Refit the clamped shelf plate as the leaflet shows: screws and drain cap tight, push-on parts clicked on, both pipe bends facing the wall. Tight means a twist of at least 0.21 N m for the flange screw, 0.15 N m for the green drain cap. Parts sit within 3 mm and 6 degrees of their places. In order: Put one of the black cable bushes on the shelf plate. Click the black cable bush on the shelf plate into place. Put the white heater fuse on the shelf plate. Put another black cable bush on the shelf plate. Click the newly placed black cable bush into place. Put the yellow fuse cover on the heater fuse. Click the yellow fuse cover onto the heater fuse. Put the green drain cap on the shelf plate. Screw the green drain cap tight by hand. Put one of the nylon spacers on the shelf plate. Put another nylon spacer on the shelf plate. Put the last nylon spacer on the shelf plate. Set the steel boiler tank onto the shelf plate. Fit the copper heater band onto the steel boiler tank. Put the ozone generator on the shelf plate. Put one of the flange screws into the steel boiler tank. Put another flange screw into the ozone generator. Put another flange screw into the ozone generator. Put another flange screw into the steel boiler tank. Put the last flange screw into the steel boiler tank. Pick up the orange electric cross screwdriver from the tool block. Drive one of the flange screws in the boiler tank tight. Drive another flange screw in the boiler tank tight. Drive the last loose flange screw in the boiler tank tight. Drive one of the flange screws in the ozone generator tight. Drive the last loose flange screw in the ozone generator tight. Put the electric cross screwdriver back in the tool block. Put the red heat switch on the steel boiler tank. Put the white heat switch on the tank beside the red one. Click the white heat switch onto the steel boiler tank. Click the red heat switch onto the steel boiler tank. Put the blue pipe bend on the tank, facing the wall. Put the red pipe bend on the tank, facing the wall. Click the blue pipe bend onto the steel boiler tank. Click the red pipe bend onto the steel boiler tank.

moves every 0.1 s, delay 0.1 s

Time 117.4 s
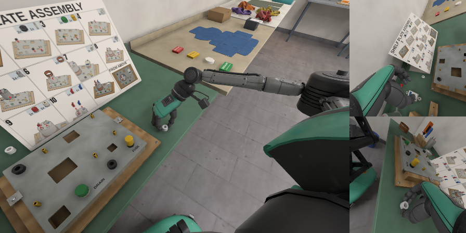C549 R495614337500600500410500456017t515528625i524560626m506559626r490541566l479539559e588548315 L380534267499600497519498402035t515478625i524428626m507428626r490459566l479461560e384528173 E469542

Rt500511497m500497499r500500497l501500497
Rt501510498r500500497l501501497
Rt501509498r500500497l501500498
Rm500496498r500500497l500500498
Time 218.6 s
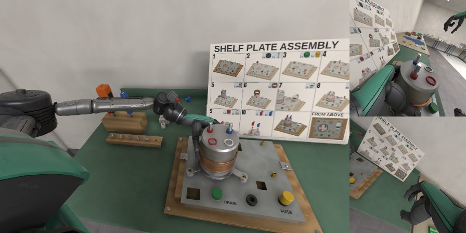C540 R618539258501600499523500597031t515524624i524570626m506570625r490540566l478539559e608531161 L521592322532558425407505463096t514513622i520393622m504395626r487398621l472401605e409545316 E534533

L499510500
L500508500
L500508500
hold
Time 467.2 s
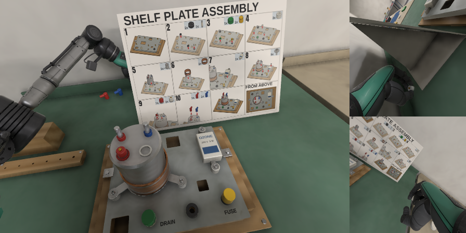C546 R600534287501600501491499600010t518529607i517565608m506544574r490540566l478539559e623544205 L450583383501597525400500504008t515467624i524444626m507444625r490458557l478458551e406552297 E516534

L461481462499504500500
L461481462499504500500
L462480461499504499500
L474478459500505499500e468476464
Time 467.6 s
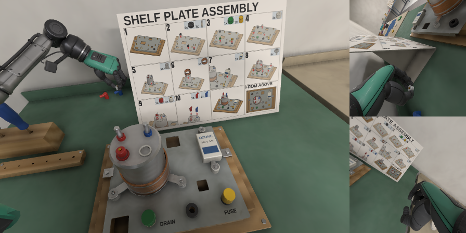C546 R600534287501600501491499600010t518529607i517565608m506544574r490540566l478539559e623544205 L434575367502597525401499510008t515467624i524444625m507444625r490457556l478458551e390549284 E516534

L491475457500506500500e473471466
L512475459499506500500
L531477465499505499500
L542479471499504499500
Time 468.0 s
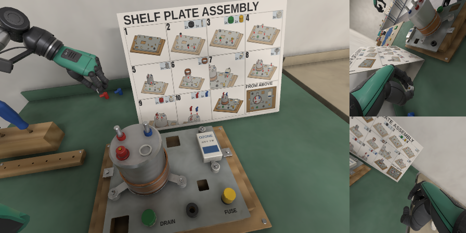C546 R600534287501600501491499600010t518529607i517565608m506544574r490540566l478539559e623543205 L430565349504597526402499518008t515467624i524444625m507444625r490457556l478458551e378538270 E516534

L546480473499504499500
L546481473500505499500
L546481473500505500500
L546481473500504500500
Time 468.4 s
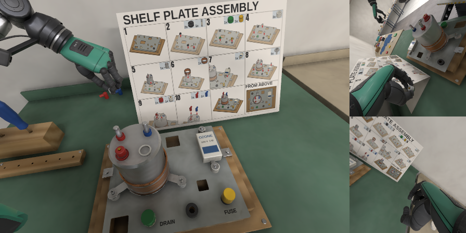C546 R600534287501600501491500600010t518529607i517565608m506544574r490540566l478539559e623543205 L449557337505597525403499524008t515467624i524444625m507444625r490457556l478458551e379538271 E516534

L546481474500504499500
L543482476500504499500
L539484478499503500500
L530488482499503500500e517502519
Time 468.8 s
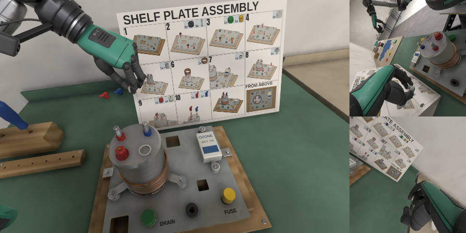C546 R600534287501600501491500600010t518529607i517565608m506544574r490540566l478539559e623543205 L468550327507597525405499530008t515467624i524444625m507444625r490457556l478458551e386543281 E516534

L520492488500502499500
L510495493
hold
hold
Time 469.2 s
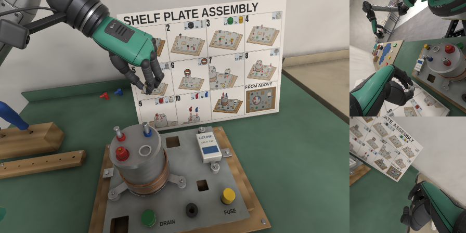C546 R600535287501600501491499600010t518529607i517565608m506544574r490540566l478539559e623544205 L477546321507597524405499532008t515467624i524444625m507444625r490457556l478458551e391544288 E516534

L500500501
hold
B496503500
B487511499
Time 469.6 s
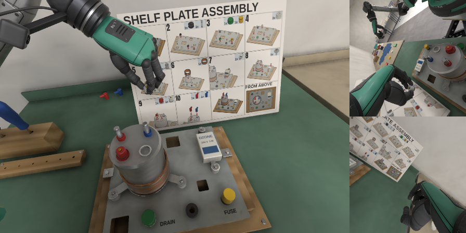C546 R600534287501600501491499600010t518529607i517565608m506544574r490540566l478539559e623544205 L478546321508597524405500532008t515467624i524444625m507444625r490457556l478458551e392544288 E516534

B476519498
L495498496 B470525498
B469526499
B474522499
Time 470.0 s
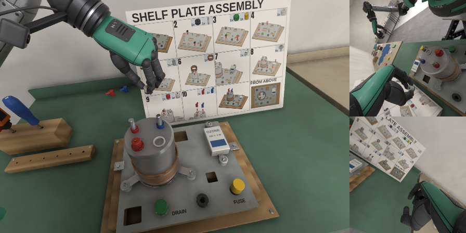C546 R600535287501600500491500600010t518529607i517565608m506544574r490540566l478539559e623544205 L478546321507597524405499532008t515467624i524444625m507444625r490457556l478458551e391544288 E516534

B483514499
hold
hold
hold
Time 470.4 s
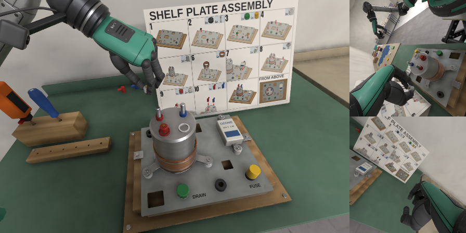C546 R600534287502600501491499600010t518529607i517565608m506544574r490540566l478539559e624544206 L478546321508597524405500532008t515467624i524444625m507444625r490457556l478458551e392544288 E516534

hold
hold
hold
hold
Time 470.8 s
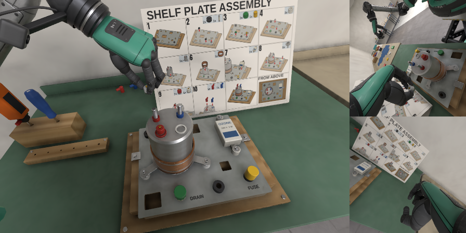C546 R600534287501600501491499600010t518529607i517565608m506544574r490540566l478539559e623544205 L478546321508597524405500532008t515467624i524444625m507444625r490457556l478458551e392544288 E516534

hold
hold
hold
hold
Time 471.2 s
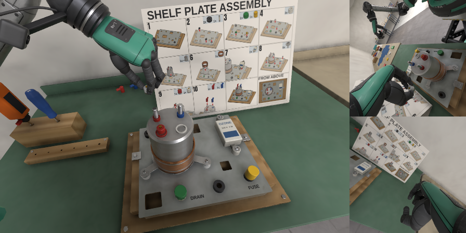C546 R600535287501600501491500600010t518529607i517565608m506544574r490540566l478539559e623544205 L478546321508597524405500532008t515467624i524444625m507444625r490457556l478458551e391544288 E516534

R500494499e500494498 L500494499e503501501
R500486498501500500500e499484494 L500485499501500500500e507499501
R500477498e499473492 L499477498e510493500
R499473498e499467492 L499474498e511489500
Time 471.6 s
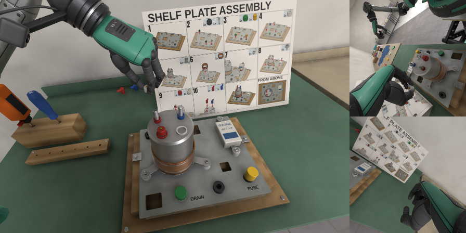C546 R600534287501600501491499600010t518529607i517565608m506544574r490540566l478539559e623543205 L478546322508597524405499532008t515467624i524444625m507444625r490457556l478458551e393546289 E516534

R499473499e499469496 L500474499e512488501
R500478501e498475498 L501479501e510488499
R501486503e498479497 L501486502e507488496
R501494503499500500500e498486496 L500494502499500500500e505494496
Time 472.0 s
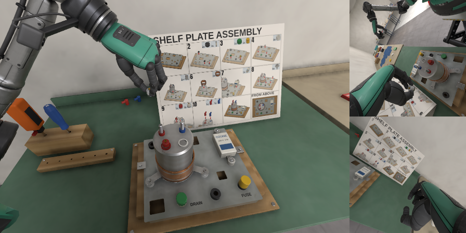C543 R602535292501600501491499600010t518529607i517565608m506544574r490540566l478539559e624542208 L480547327508597525406499533008t515467624i524444625m507444625r490457556l478458551e400553295 E516534

R500500501 Le504500498
hold
hold
hold
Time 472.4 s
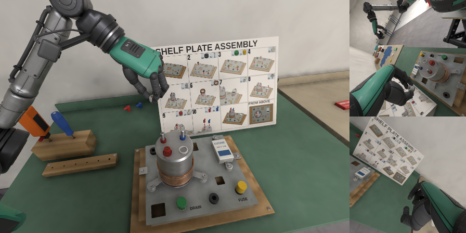C542 R602539295501600500491500600010t518529607i517565608m506544574r490540566l478539559e624544208 L480551330508597524406500533008t515467624i524444625m507444625r490457556l478458551e402557296 E516534

L506503492
L513507483
L520512475500501500500
L524515470
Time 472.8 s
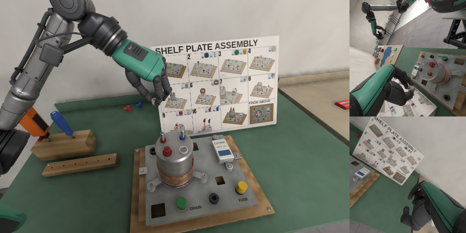C542 R602538294501600501491500600010t518529607i517565608m506544574r490540566l478539559e624543208 L483552326508597524406500533008t515467624i524444625m507444625r490457556l478458551e402558295 E516534

L527518466
L528518465500501500500
L525517467
L521515473499501500500
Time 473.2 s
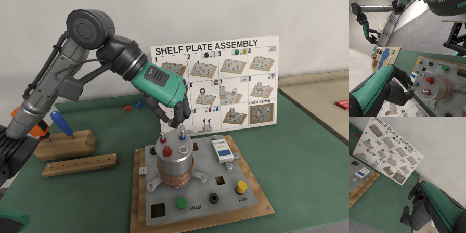C542 R602538294501600501491500600010t518529607i517565608m506544574r490540566l478539559e624543208 L494560313508597524406499534008t515467624i524444625m507444625r490457556l478458551e405562296 E516534

L513514483
L505513493
L501508498
hold
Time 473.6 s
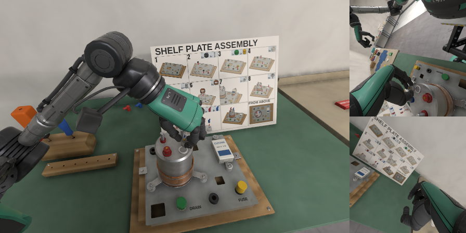C542 R602538294501600501491500600010t518529607i517565608m506544574r490540566l478539559e624543208 L500566305507597523406499535008t515467624i524444625m507444625r490457556l478458551e407565296 E516534

hold
hold
hold
L499501501496501501500
L498504501492501503500
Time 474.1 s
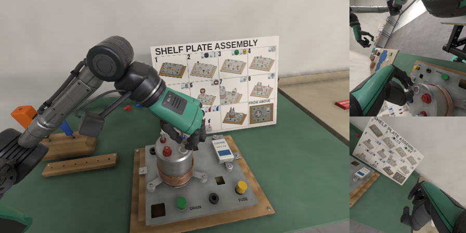C542 R602538294501600501491499600010t518529607i517565608m506544574r490540566l478539559e624543208 L500567305508597522406499535008t515467624i524444625m507444625r490457556l478458551e407565295 E516534

L499505502490500504500
L500504502491500504500
L500503501494500502500
L500503500
